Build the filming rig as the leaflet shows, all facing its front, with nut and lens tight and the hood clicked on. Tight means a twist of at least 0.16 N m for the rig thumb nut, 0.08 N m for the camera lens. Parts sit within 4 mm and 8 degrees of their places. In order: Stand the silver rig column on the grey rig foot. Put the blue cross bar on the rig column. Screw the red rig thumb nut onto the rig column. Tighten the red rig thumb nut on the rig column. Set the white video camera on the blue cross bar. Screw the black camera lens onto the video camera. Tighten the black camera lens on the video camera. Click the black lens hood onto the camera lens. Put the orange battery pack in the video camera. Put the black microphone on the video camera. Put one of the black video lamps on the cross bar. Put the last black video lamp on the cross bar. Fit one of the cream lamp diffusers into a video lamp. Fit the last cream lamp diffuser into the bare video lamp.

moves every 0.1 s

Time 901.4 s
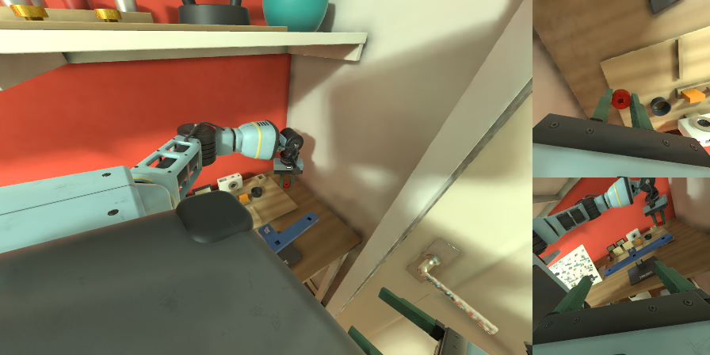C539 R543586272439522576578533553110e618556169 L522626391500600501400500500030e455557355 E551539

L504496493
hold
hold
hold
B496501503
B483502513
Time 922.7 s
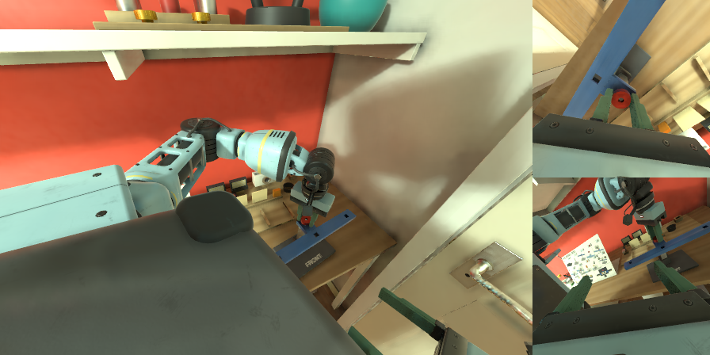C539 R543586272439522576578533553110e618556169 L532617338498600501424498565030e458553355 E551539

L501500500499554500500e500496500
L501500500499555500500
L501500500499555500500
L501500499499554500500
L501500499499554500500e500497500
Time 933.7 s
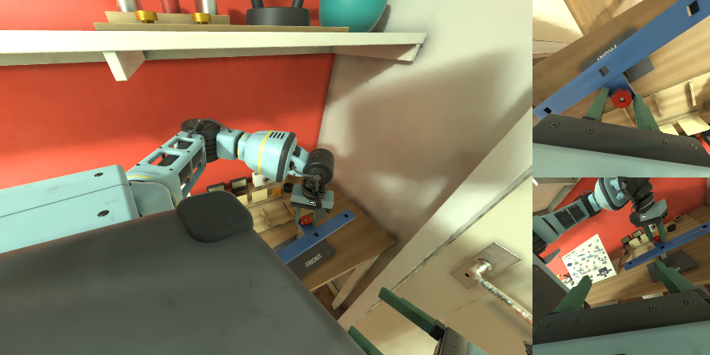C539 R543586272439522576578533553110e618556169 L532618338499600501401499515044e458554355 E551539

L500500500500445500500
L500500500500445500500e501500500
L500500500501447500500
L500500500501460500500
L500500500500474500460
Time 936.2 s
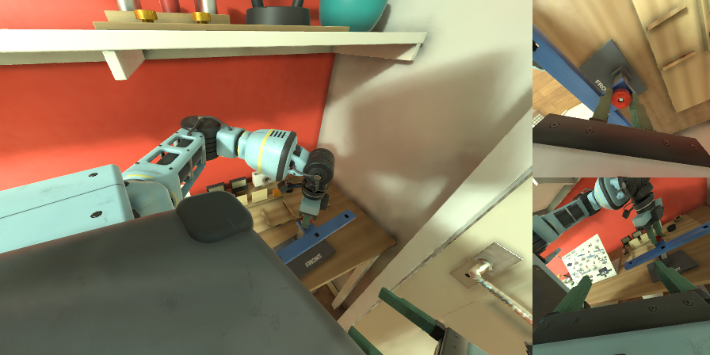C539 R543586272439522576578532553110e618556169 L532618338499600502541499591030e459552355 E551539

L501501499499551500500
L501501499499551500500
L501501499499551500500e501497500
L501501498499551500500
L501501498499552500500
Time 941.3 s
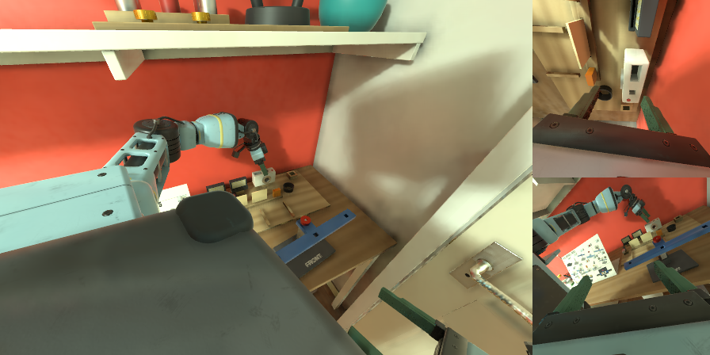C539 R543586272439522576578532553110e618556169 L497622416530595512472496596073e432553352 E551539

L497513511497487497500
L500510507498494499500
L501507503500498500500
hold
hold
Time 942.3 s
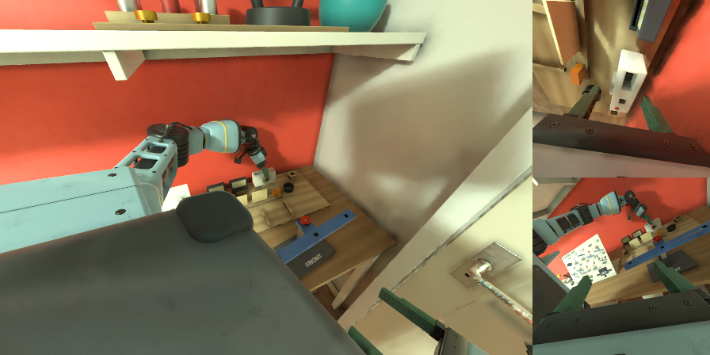C539 R543586272439522576578533553110e618556169 L497630421531594514460500592073e437557353 E551539

L505518504
L504513502
L503508501501500499460
L501504500501500499460
L500501500500500500460
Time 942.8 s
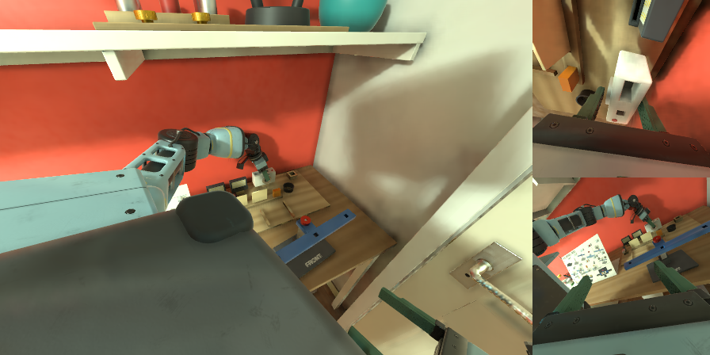C539 R543586272439522576578533553110e618556169 L499636422532594514460499592051e441560353 E551539

L500500500500500500460
L501500500500500500490
L500500500500500500490
L500500500500500500490
hold
L500498500
L500490500
L501479499
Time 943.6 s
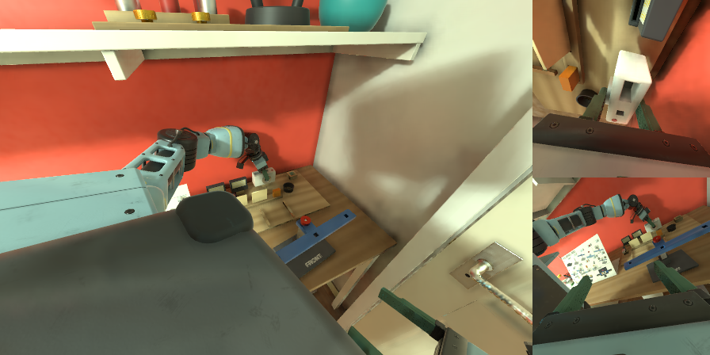C539 R543586272439522576578533553110e618556168 L499635422531594514460500592048e440559353 E551539

L501473493501499500500
L503472486
L506472475502498499500
L509472465504497498500
L512474457504497498500
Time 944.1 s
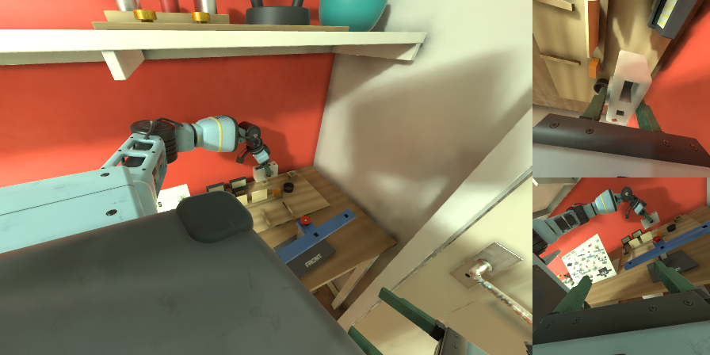C539 R543586272439522576578533553110e618556169 L502620411532593519457496590048e428552350 E551539

L515474452502497499500
L517475449502498499500
L518477449502498499500
L519478449501498500500
L520479449500498500500e504494502
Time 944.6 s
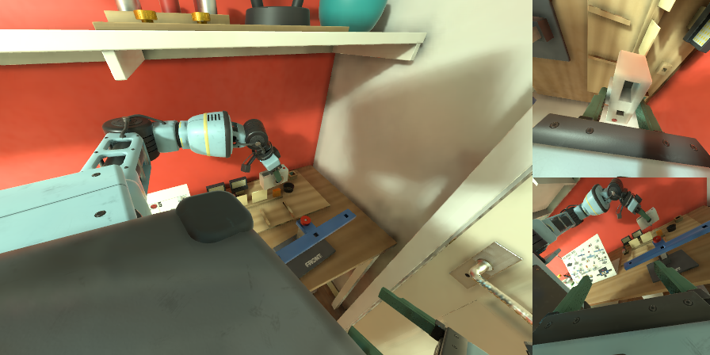C539 R543586272439522576578533553110e618556169 L511607384532591525452493588048e420550347 E551539

L522481448500498500500e509494504
L523483448e517495507
L524485448499499500500
L525486448499498500500
L527486449499498501500
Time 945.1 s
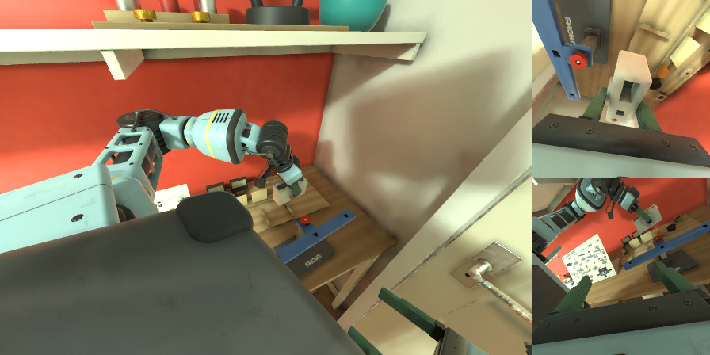C539 R543586272439522576578532553110e618556169 L523598355532591526449493586048e429547351 E551539

L527490449498498501500
L527495450497498501500e549494508
L527499453496499502500e550494506
L522506463497499502500e542499503
L515513475498499501500e531504500
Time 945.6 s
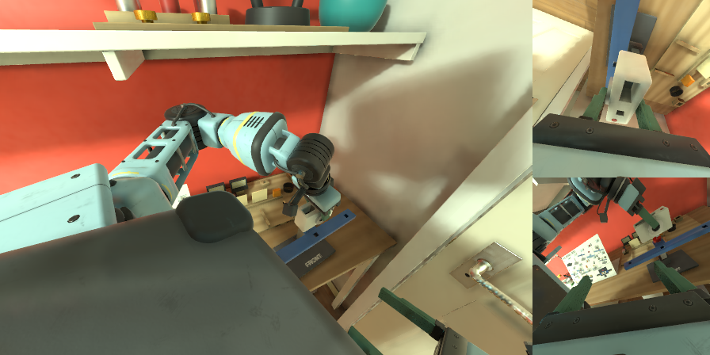C539 R543586272439522576578533553110e618556169 L538597330528593522446496584048e454545355 E551539

L508513487498500500500
L503510495
L501504499
L500501500
hold
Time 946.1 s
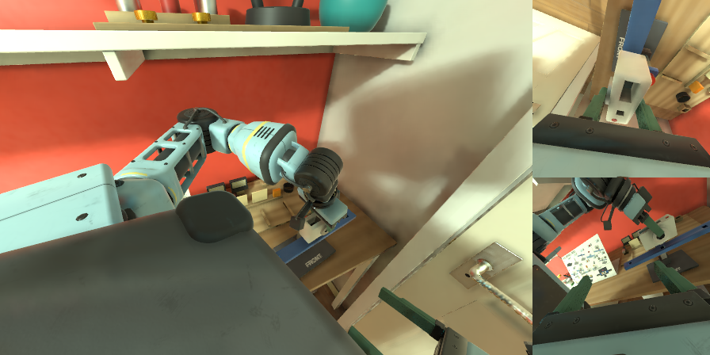C539 R543586272439522576578533553110e618556169 L540602327528594521446497584048e459547355 E551539

hold
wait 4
L499500500
L498501500
L498502500500501500500
L499502500
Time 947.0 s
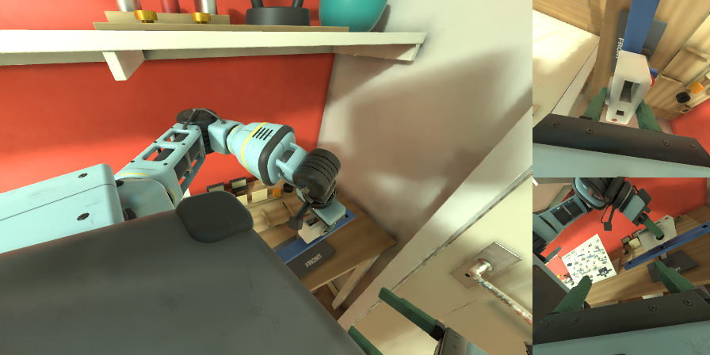C539 R543586272439522576578533553110e618556169 L540603327528594520447497585048e458548355 E551539

L499503500
L499504500
L500505499
L500505499
L500504500500500499500
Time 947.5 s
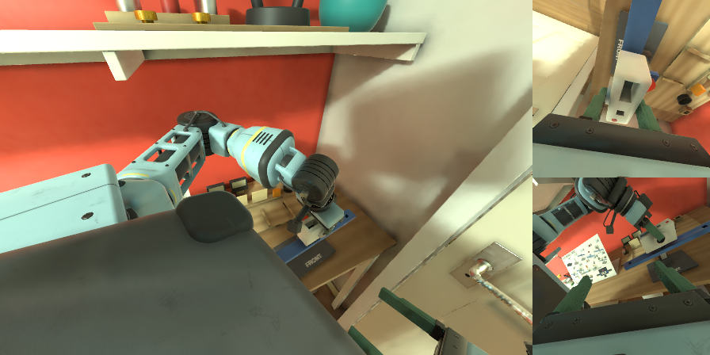C539 R543586272439522576578533553110e618556169 L539605327528594520447497585048e458549355 E551539

L500504500
L499505500
L500505500
L500504500
L500504500
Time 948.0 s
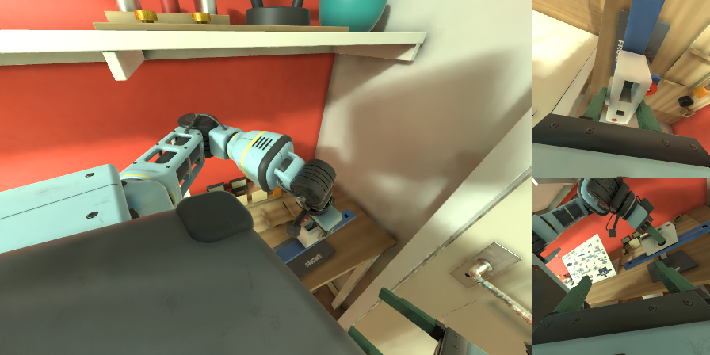C539 R543586272439522576578533553110e618556169 L539608327529594520447498585048e457550355 E551539

L500504500
L500504500
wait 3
L500499500
hold
hold
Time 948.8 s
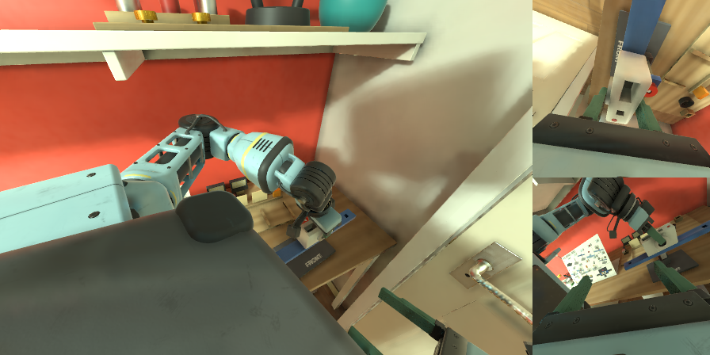C539 R543586272439522576578533553110e618556169 L539609327529594520447498585048e458551355 E551539

hold
L500500500500500500514
hold
hold
hold
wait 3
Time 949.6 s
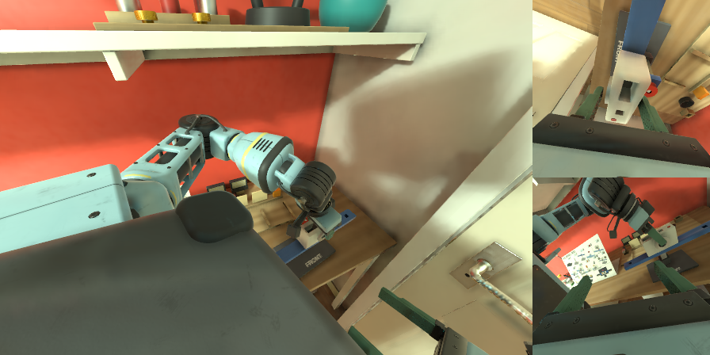C539 R543586272439522576578533553110e618556169 L539609327529594520447498585062e458551355 E551539

hold
L499498500
L497490498
L494481496
L492477495501500500500
L490477496501501501500
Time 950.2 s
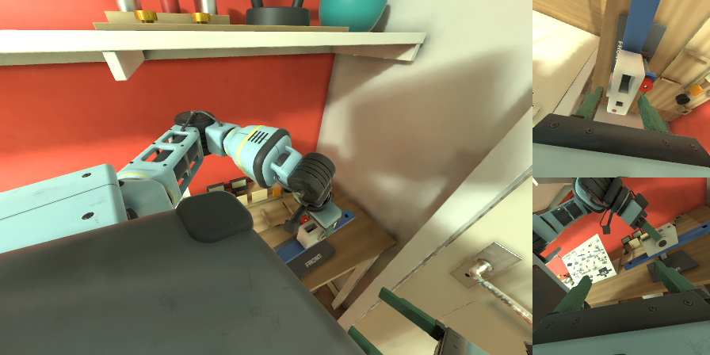C539 R543586272439522576578533553110e618556169 L537602325529593521447497585062e456548355 E551539

L482478501501506503500
L473480508503512506508
L463488518504518508500
L456497525504523510500
L453504531505524512500
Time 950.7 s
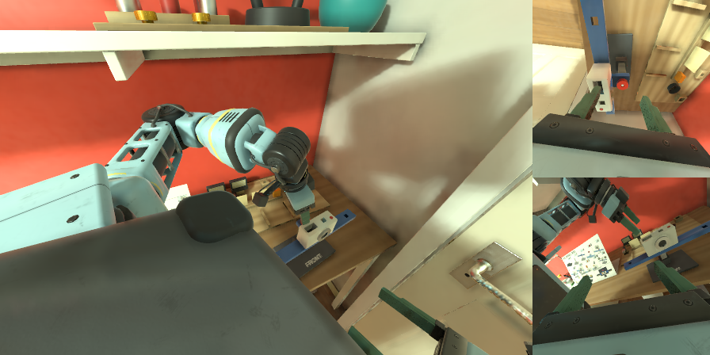C539 R543586272439522576578533553110e618556169 L521594332523595519472488595070e437545353 E551539

L454508534505524512500
L455512536504522511500
L456515537503521511500
L458518538503521512500
L460519538503521512500
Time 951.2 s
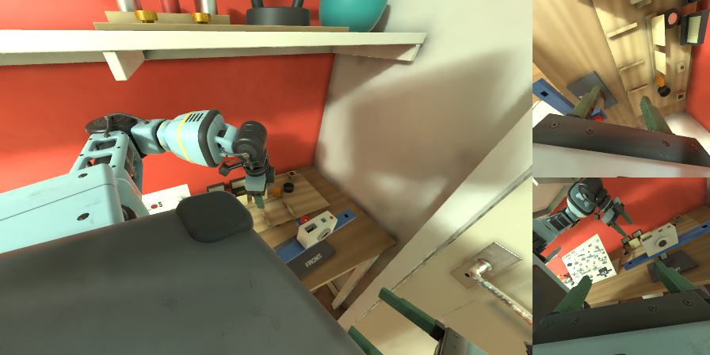C539 R543586272439522576578533553110e618556169 L498600350512598519513480597070e413548344 E551539

L461521539503520512500
L462523540502521513500
L464525540502522514500
L466526539501522515500
L470527536500522516500
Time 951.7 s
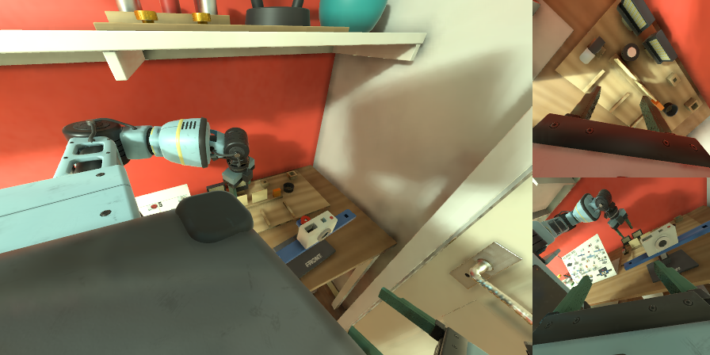C539 R543586272439522576578533553110e618556169 L475615374494598521558487580070e406549339 E551539

L475527531500521516500
L482524524500516512500
L488520517500510507500
L493514509501505504500
L497508504
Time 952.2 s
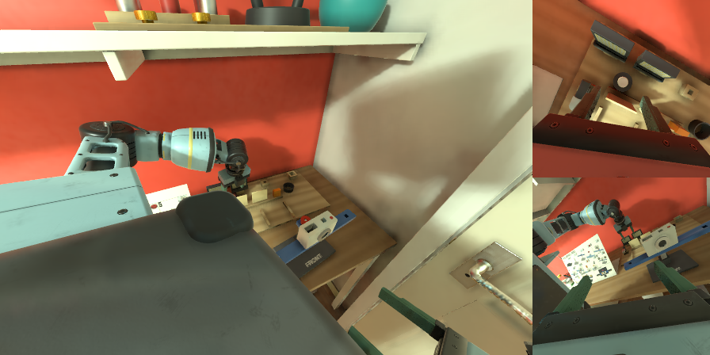C539 R543586272439522576578533553110e618556169 L465627386480595524578500563070e409550341 E551539

L500504501500500500500
hold
hold
L500501500
L499508502
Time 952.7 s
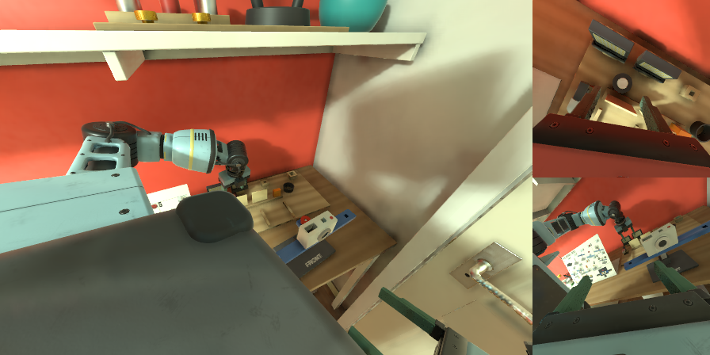C539 R543586272439522576578533553110e618556169 L465628386480595524578500563070e410551342 E551539

L498517505
L497522506500499499500
L497523506
L496523506
L496523505
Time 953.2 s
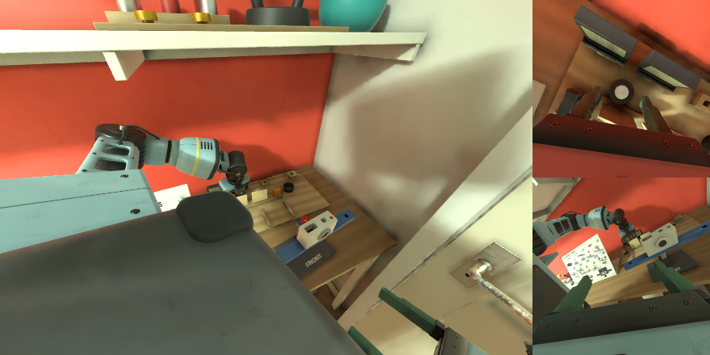C539 R543586272439522576578533553110e618556169 L463641389481595524577500563070e413553343 E551539

L496521505
L497518505
L498513504
L498508502
hold
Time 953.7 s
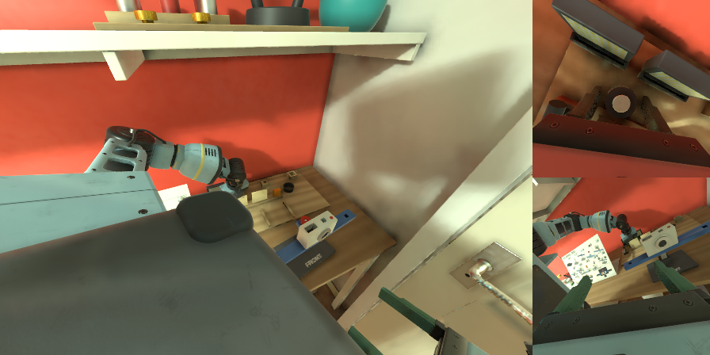C539 R543586272439522576578533553110e618556169 L462648391481595524577500563070e416555345 E551539

L500501500
hold
hold
L500500500500500500460
L500500500500500500460
L500500500500500500460
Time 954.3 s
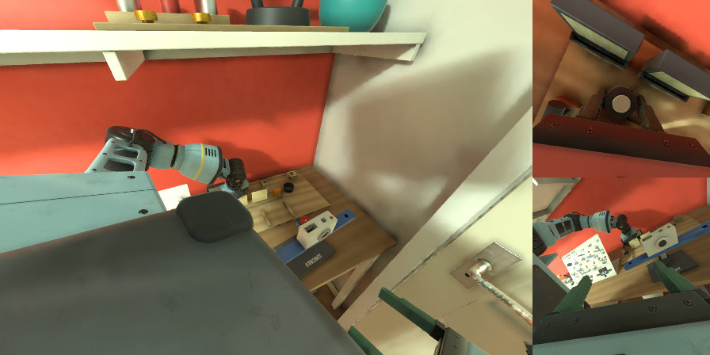C539 R543586272439522576578533553110e618556169 L462648391481595524577500563046e416555345 E551539

L500500500500500500460
L500500500500500500490
L500500500500500500490
L500500500500500500490
hold
R500500501500500501466 L500498500
R501499506499500505500 L500488500
R502497512497500509500 L501475500500500499500
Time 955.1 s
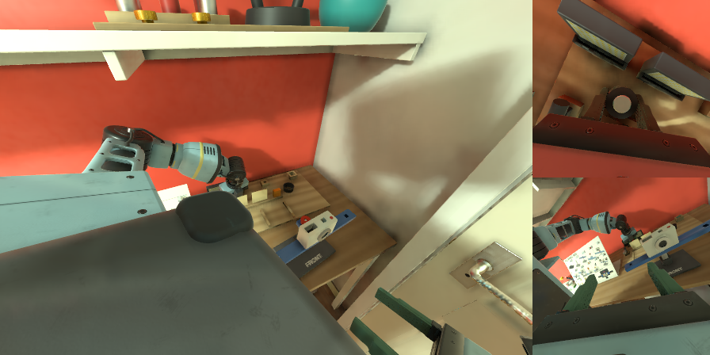C539 R543586274438520576577537552082e618557169 L462645391481595524577499563045e415555344 E551539

R503495520495500515500 L503461500498501496500
R504493529493500521500 L508450499495502493500
R505491540491500525500 L515445496491503488500
R506489550490499527500 L522443492487504483500
R505489555489498527500 L530444487485505480500
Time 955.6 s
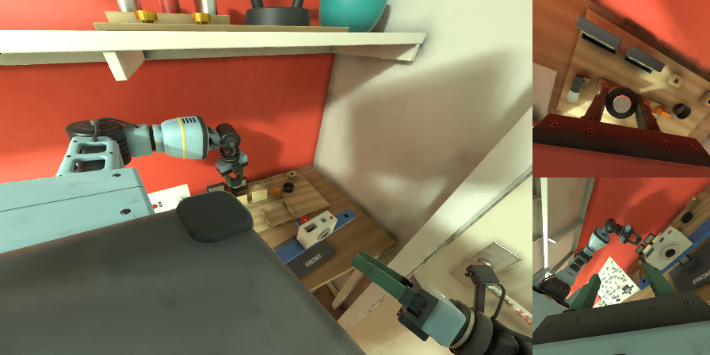C539 R546581295432503573551574544076e616567184 L470616389504599510580491560045e406549339 E551539

R503488556489498526500 L536447482484505479500
R499488553489498525500 L541453476484505479500
R495490548489497523500 L545458470485505480500
R491492539491498517500 L547462465486505481500
R489494528494499510500e487498528 L547467461486505481500
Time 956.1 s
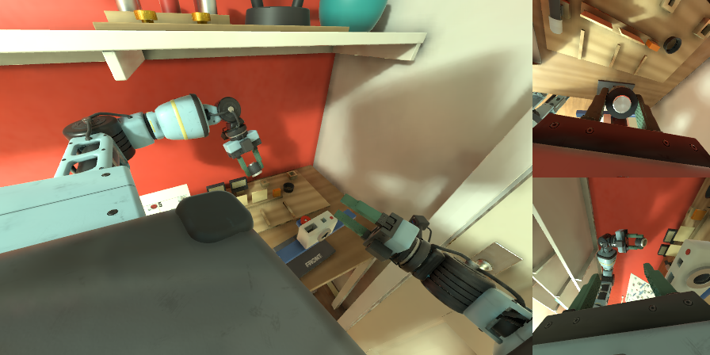C539 R543575320430489570514594530076e608571209 L493593373539590481579477557045e407547340 E551539

R491497516e492497518 L548471458486504482500
R494499508499500501500 L548474456487504482500
R498500503 L548477454487504482500
R499499501 L546480453486504482500
L545482452485504482500
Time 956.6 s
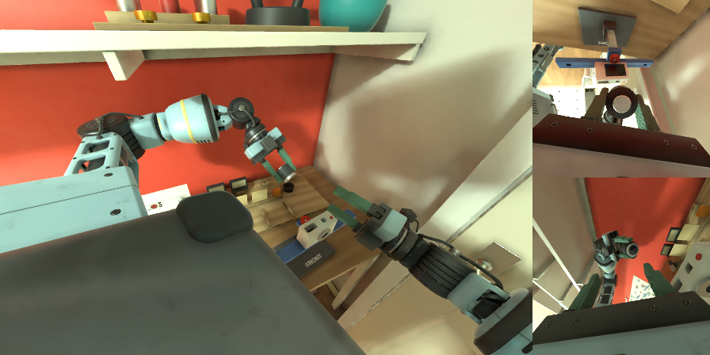C539 R541575324430488570512595528076e605570214 L519580349563565458574466558045e412548343 E551539

L542485453485504482500e512502508
L535488460487503484500e512500507
L526491470490502488500e509502505
L517495480493501493500
L509498489496500496500
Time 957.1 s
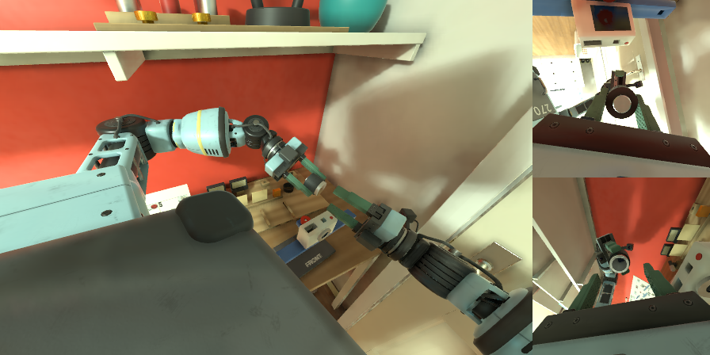C539 R541575324430488570512595528076e605570214 L533575332573541445568461561045e417549346 E551539

L504499494
hold
hold
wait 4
R495497505
R489494511501501500500
